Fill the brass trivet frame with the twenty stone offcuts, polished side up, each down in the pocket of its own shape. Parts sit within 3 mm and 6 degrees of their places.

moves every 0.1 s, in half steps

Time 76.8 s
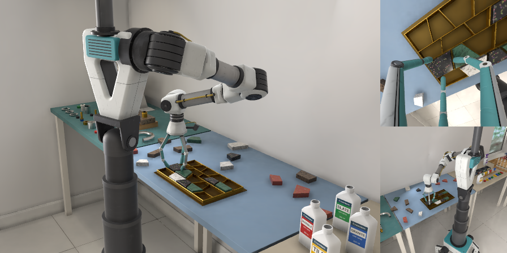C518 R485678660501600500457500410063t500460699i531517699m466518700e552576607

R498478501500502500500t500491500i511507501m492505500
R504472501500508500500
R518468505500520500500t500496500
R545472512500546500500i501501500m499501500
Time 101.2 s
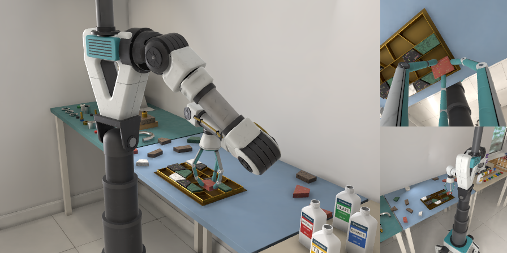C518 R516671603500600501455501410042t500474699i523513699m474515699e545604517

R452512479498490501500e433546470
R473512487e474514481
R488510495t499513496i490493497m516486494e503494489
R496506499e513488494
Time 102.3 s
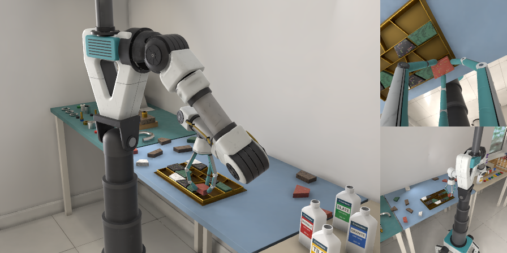C518 R512674601500600500458500409042t500474699i523513699m474514699e537610514

hold
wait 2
R497500497
R498502492
R499506490
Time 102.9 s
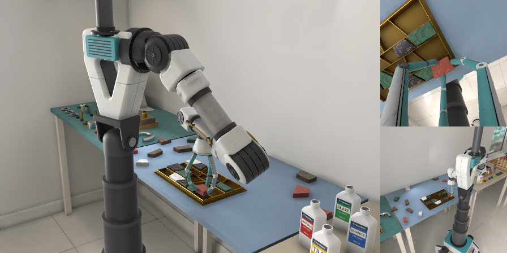C518 R512675600500600500458500409042t500474699i523513699m474514699e537610514

R498508494t499513497i491494498m515486495
R498510499
R498510501
R498510499
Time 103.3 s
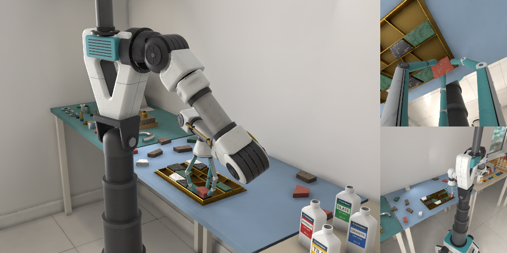C518 R512677600500600500458500409042t500474699i524513699m474514699e537609513

R498510499
R496510499
R496510501502500499500
hold
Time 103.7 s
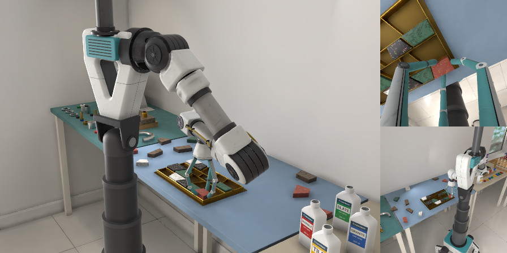C518 R512679600500600500458500409042t500474699i524513699m474514699e536609513

R498502501
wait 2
R498500499t500507498i495497498m508492497
Rt500501500i499500500m501499500
R498500499t500499500i501500500m499500500
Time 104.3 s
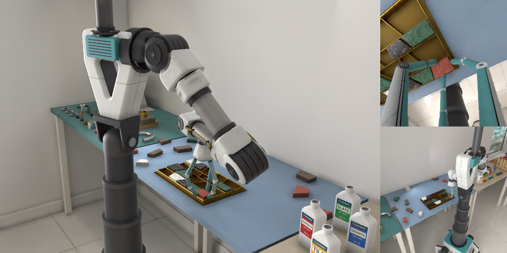C518 R512679599500600500458501409043t500473699i524514699m474514699e536609512

Rt500499500i502501500m499501500
Rt500499500i502501500m498501500
R496494501t500498500i502501500m497502500
R496486501t500491500i506504500m492505501
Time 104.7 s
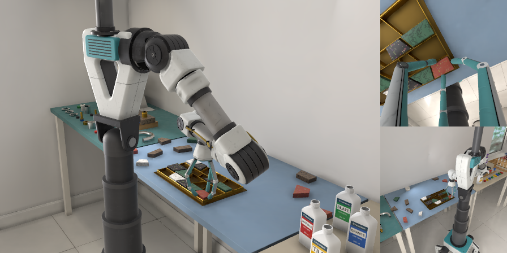C518 R512680599500600500458500409047t500471699i526515699m473515699e536609512

R498474501t500486500i511507501m488508501
R507464502t500485500i513508500m488508500e510490497
R524460503500504500500m493504500e500496494
R557464508500508500500m498501500e508488491
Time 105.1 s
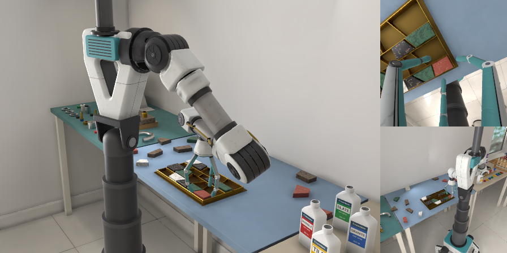C518 R513676600500600501458501409078t500455700i538522700m459524699e537609512

R593472512500514500500e522472491
R628484517500518500500t500499500i501500500e540456495
R648490521500520500500e546454499
R657496523500522500500e543458506
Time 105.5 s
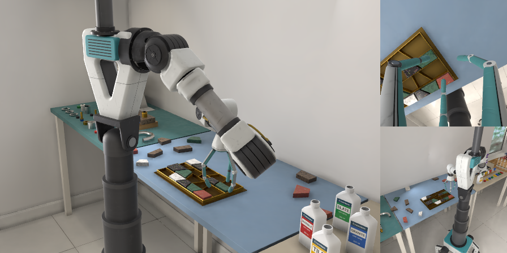C518 R532671602500600500450500414082t500452699i541524699m459524700e542604512

R659496522499522498500e539466512
R659496522499524498500e535474519
R658496520499524498500e531482526
R656496521500522500500e529488535
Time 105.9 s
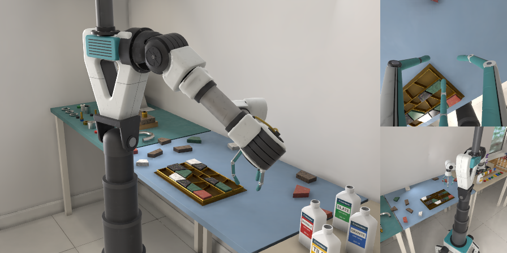C518 R560671606500600500438500421082t500452699i541523699m459524700e548599516

R656496521502522499500
R657498523501522498500
R656502521501522498500
R647506519499522498500
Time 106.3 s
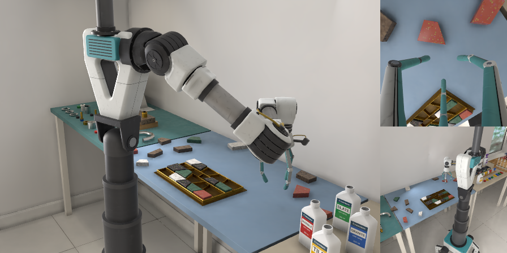C518 R587672610499600500429500430082t500452699i541523699m459524700e553598524

R632510518499520498500
R596512514499514498500
R559512508501508498500
R526508503
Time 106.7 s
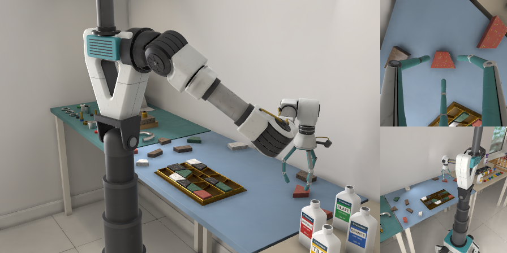C518 R606674612499600500423499437082t500452699i541523699m459524700e556598535

R506506500
hold
R496500499499500498500
hold
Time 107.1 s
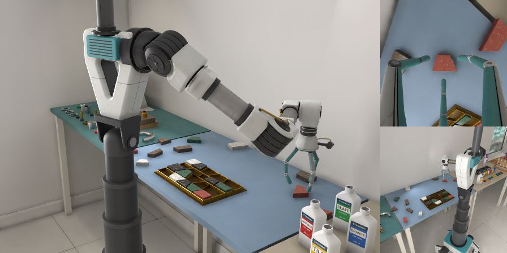C518 R607675612500600500422500437082t500452699i541523699m459524700e556598535

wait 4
R498496499
hold
hold
R496506499t500505500i496498500m504498500
R496516501
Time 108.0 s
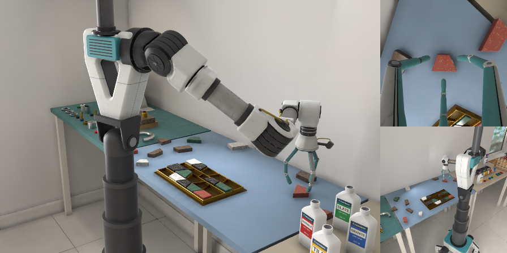C518 R607675612500600500422500437080t500454700i540523699m459523700e556598535

R496526501500498500500t500505500i496498500m504498500
R499528502t500505500i496498500m504497500
R498524501t500505500i496498500m504497500
R498518501t500505500i496498500m505497500
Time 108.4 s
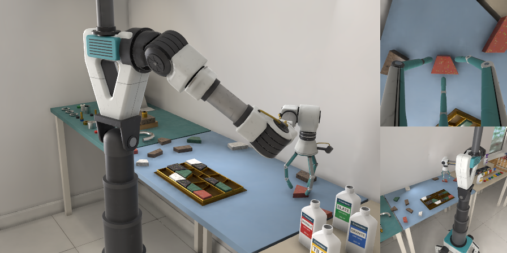C518 R607680612500600500423500437067t500461700i535520699m465520700e555600536

Rt500505500i496498500m505498500
Rt500505500i496498500m505498500
Rt500505500i496498500m505497500
Rt500505500i496497500m505497500
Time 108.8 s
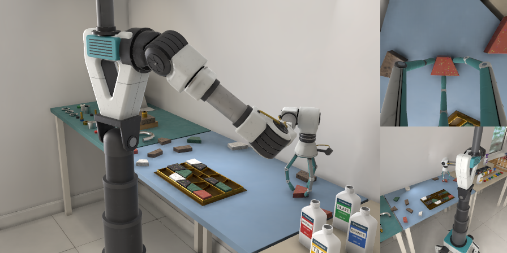C518 R607682613500600500423500437055t500467700i530518699m471517700e555600537

Rt500505500i496497500m505497500
Rt500503499m504497499
Rt500508498i489494498m511494497
Rt500513496i483490495m517490494
Rt500514497i483490495m517490495
Rt500513497
hold
R498494499
R498480499
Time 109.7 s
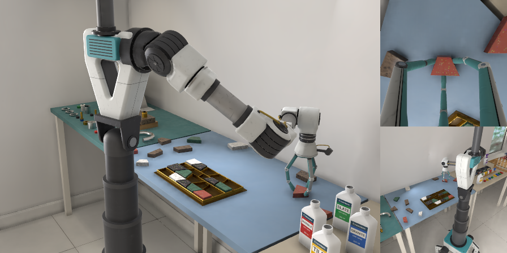C518 R607682613500600500423500437050t500470699i529517699m473516699e555600537

R496462499e503496495
R488444501500504500500
R472436504500514500500
R439442512500534500500
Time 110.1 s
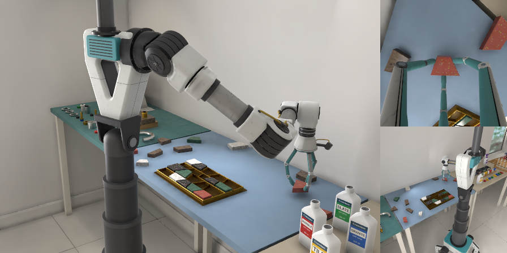C518 R606675613500600500421500438050t500470699i529517699m473516699e556599535

R404454520500554500500
R371474527500572500500
R353486531500584500500e444562500
R345494533500590500500e449556503
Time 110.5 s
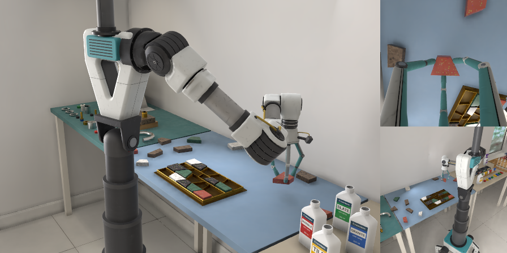C518 R587669617501600501404501471050t500470699i529517699m473516699e550605533

R343496533500592500500e461540501
R343496533501590502500e485516498
R343498531501590502500e491510505
R343498531501592502500e501502512
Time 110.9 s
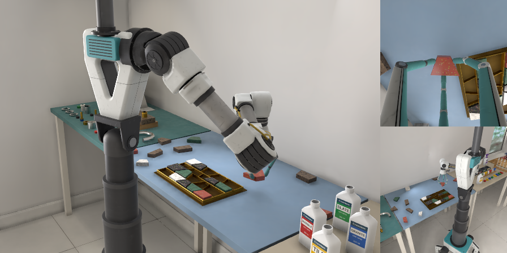C518 R561669623501600500403501523050t500470699i529517699m473516699e545611533

R343498533501592502500e507500523
R343496533501592502500e503504532
R343498531501592504500e498510544
R341500532501592504500e495512554
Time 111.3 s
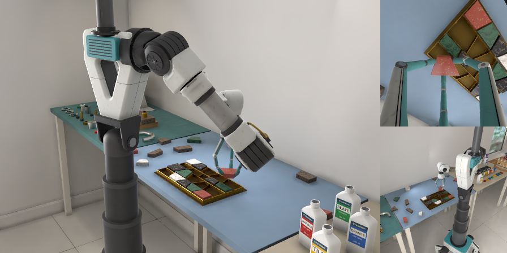C518 R535669628501600500428501569050t500470699i529517699m473516699e545612539

R344504531501590502500e486520560
R351508531501586502500e481522564
R367512529501578502500e479522562
R402514520501558502500e482516545
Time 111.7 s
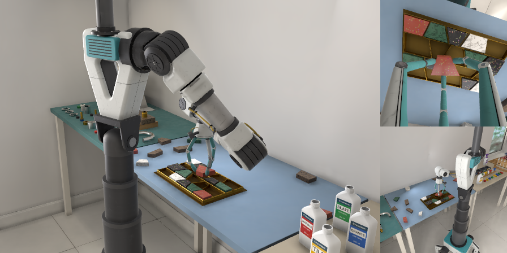C518 R512671633501600500465500594050t500470699i529517699m473516699e542616551

R437514512501538502500e482514524
R470512505
R487510500
hold
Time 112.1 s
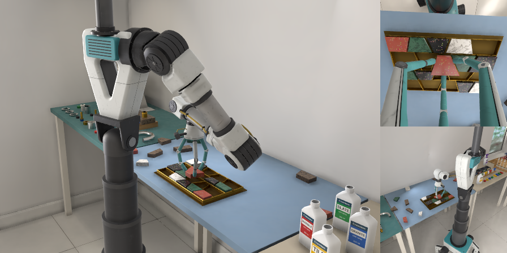C518 R502673635500600500487500599050t500470699i529517699m473516699e539618554

R498502499
hold
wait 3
R500500500500502500500
R500504500
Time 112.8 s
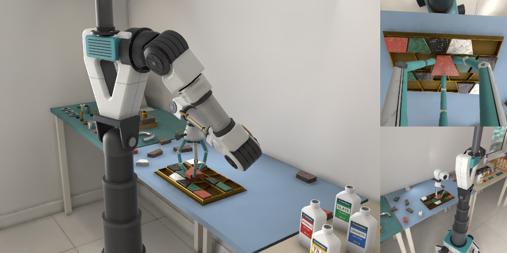C518 R502674635500600500487500599050t500470699i529517699m473516699e539618554

R500506500
R500508500
R498508501
R498508501
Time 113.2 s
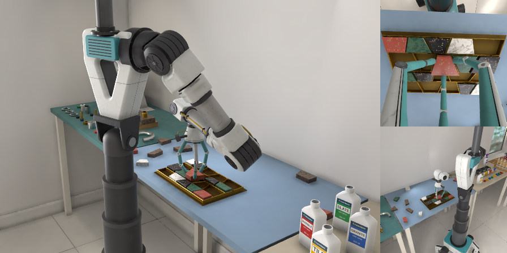C518 R502676635500600500488500599050t500470699i529517699m473516699e539619553

R498506499
R498506499i483489495m516492496
R498504499
hold
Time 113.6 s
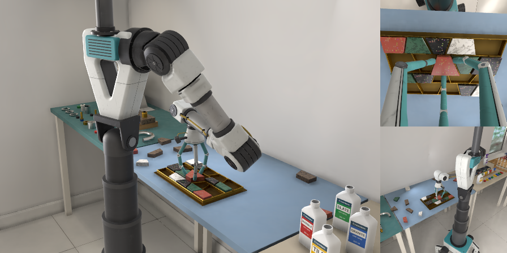C518 R502677635500600500488500599050t500470699i529517699m474516699e538619553

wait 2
R498498501t500509498i487492496m512493497
R498500501t500503499i496497499m504498499
Rt500499500i501500500m499500500
Rt500499500i501501500m499501500
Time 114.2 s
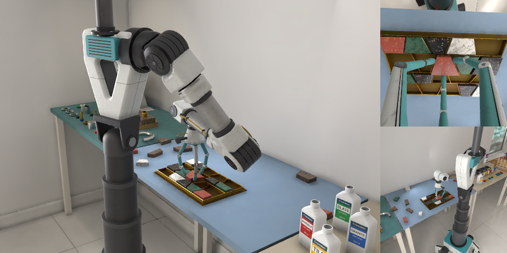C518 R502678635500600500488500599052t500468699i530517699m472516700e538619553

R496498499t500499500i502501500m499501500
R496494499t500498500i502502500m498501500
R496488499t500494500i505503500m494503500
R499478498t500489500i509505500m490505500
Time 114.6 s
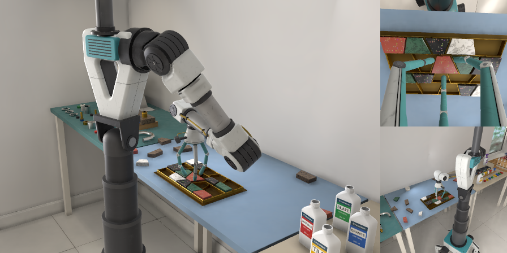C518 R502677635500600500488500599062t500463699i534519699m468519700e538619553

R507472496t500487500i511506500m488506500
R519468488499502498500i507504500
R550472471499504498500
R582478451500508500500m499501500
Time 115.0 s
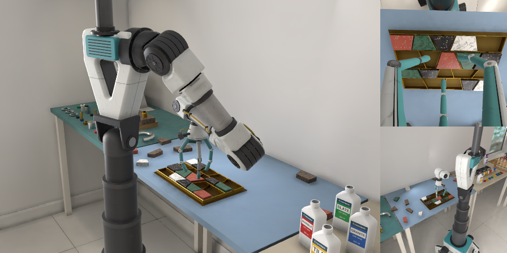C518 R507672633500600500489500599083t500452699i542524699m458524699e541617551

R612486434500510500500
R628492423500512500500
R635496419500512500500
R637496420500512500500
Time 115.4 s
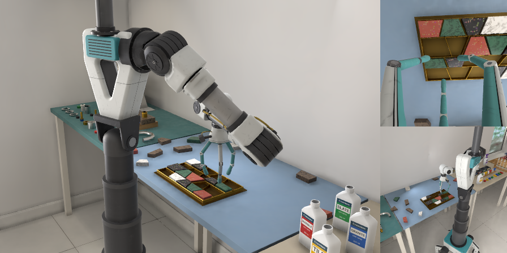C518 R529671620500600500496500600083t500452699i542524699m458524699e550606534

R637496420500512500500
R639496420499512498500
R639498420499512498500
R637498420499512498500
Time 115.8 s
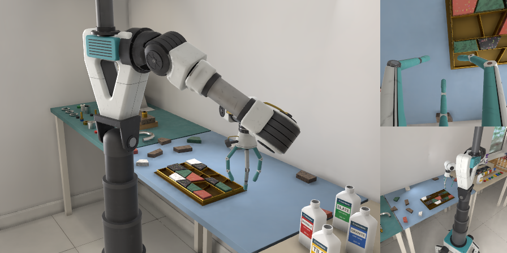C518 R553671606500600500503500600083t500452699i542524699m458524699e556589517

R637496420500512500500
R637496420500512500500
R637496420500512500500
R637496420499512498500
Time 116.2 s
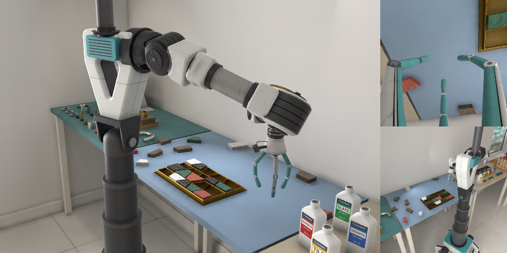C518 R577671593499600500510500599083t500452699i542524699m458524700e560573507

R637498420499512498500
R637500420499512498500
R630506424
R615510431
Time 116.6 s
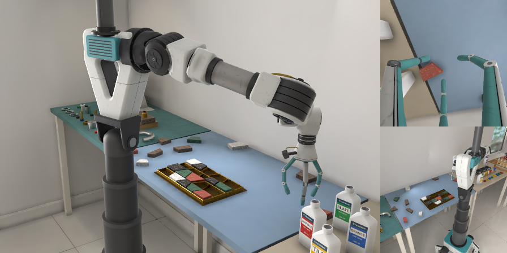C518 R600672579500600500516500599083t500452699i542524699m458524700e561563504

R583512451
R551512468499502498500
R523510485
R507506494
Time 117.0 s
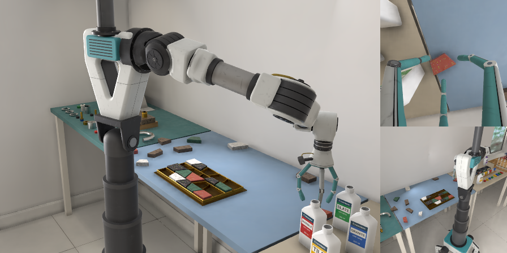C518 R610675574500600500517500599083t500452699i542524699m458524700e561564504

R499502498
hold
hold
hold
R496506499t500503500i497499500m502499500
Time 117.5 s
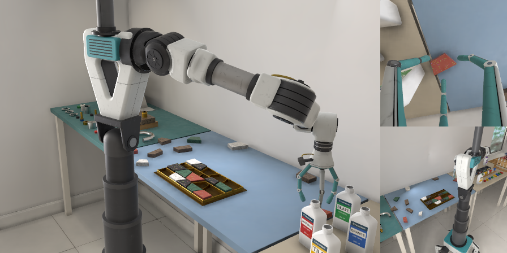C518 R610675574500600500517500599083t500452699i542524699m458524700e561564505

R498516499t500505500i496498500m504497500
R497526497t500505500i496497500
R499530498t500505500i496497500m504498500
R498526499t500505500i496498500m505498500
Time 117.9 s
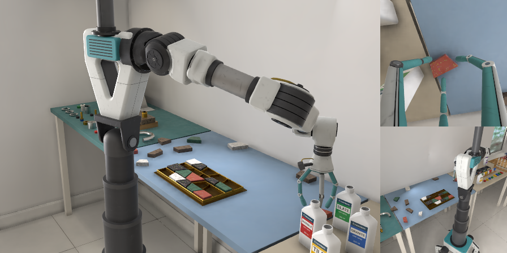C518 R610680573500600500517500599071t500459699i537521699m463521700e560567505

R498518499t500504500i496498500m505498500
R498508499t500504500i496498500m504497500
Rt500504500i496498500m504497500
Rt500504500i496498500m504497500
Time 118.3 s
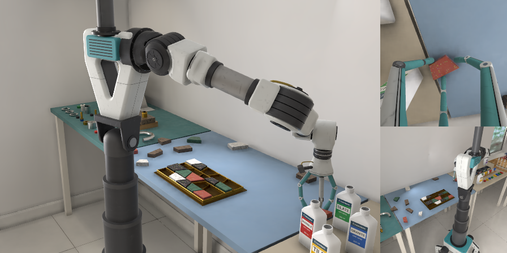C518 R610682573500600500517500599059t500465699i532519699m469518700e560569506

Rt500504500i496498500m505498500
Rt500504500i496498500m505498500
Rt500499500i496497500m501500500
Rt500502500m504497499
Rt500508498i490494498m511493497
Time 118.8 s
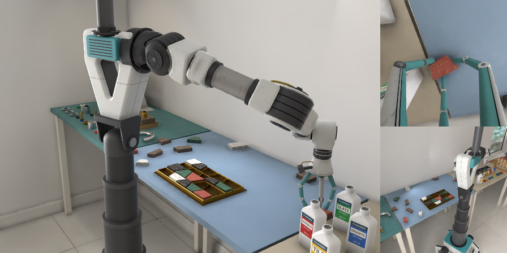C518 R610682573500600500517500599055t500466699i529517700m471517700e560569506

Rt500514497i485492496m516489495
Rt500514497i485492496m516489496
hold
R496492501m516489495
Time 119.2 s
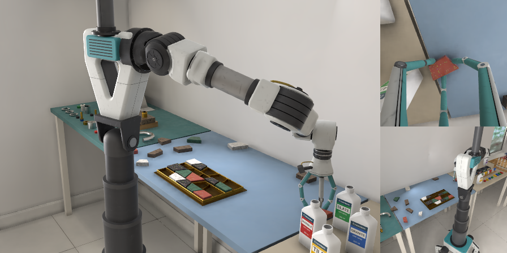C518 R610682573500600500517500599050t500468699i527516699m472517699e560569506

R496478501
R496462501m516488495
R491444505
R481436512
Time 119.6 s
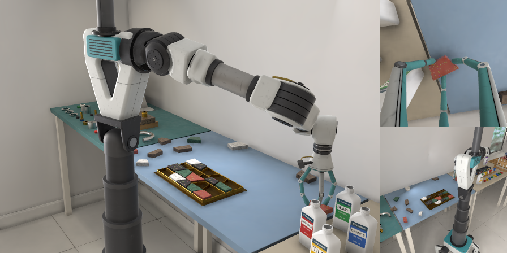C518 R610677573500600500517500599050t500468699i527516699m472516699e561566505

R457442531
R434454551500494500500
R410474570501464502500
R400486579500430500500
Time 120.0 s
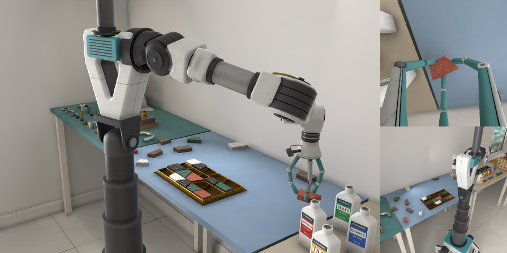C518 R599669582500600500507500600050t500468699i527516699m472516699e561563504

R393494583500400500500
R391496584500386500500
R390496586501380502500m515487495
R390498586501376502500
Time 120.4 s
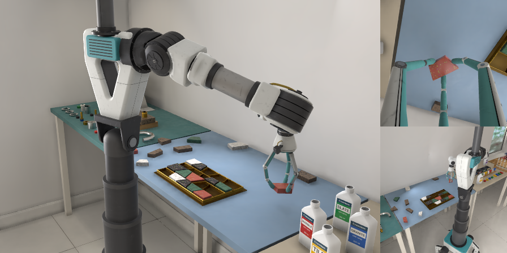C518 R581669597500600500444500583050t500468699i526516699m472516699e561572509

R391498584500376500500
R391496584500376500500
R391496584500376500500
R392496586500376500500
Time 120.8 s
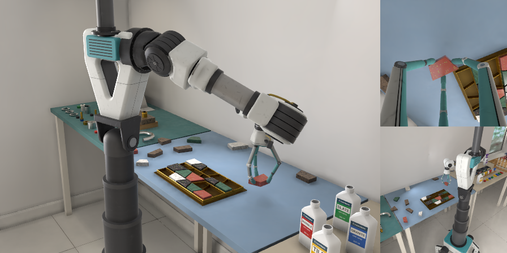C518 R563669611500600500403500525050t500468699i526516699m472516699e561583519

R392498586500376500500
R391498584502376499500
R391500584502376499500
R393502581500376500500
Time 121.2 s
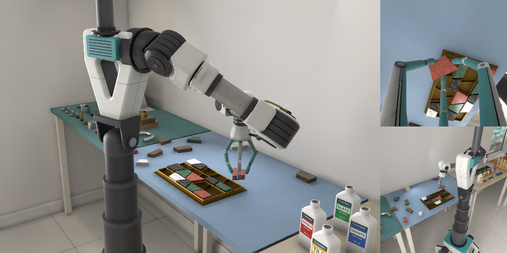C518 R545670626500600500411500454050t500468699i526516699m472516699e560592534

R398506580500382500500
R408512571500394500500
R432514553500422500500
R455516532500450500500
